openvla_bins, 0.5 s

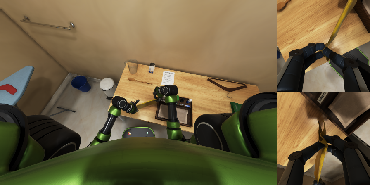R 155 56 822, -6 54 84, 53 73 -43, 0, tips 0 -6 143, 12 6 144, -12 6 144. L -34 119 791, 18 2 98, 67 73 -14, 0, tips 0 6 143, 12 -7 145, -12 -6 145. Base. Camera 942, 0 -44 -90

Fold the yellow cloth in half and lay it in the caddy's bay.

194 168 108 101 151 164 0 128 128 128 128 128 128 128 128 128 188 143 120 128 144 161 1 128 128 128 128 128 128 128 128 128 128 128 128
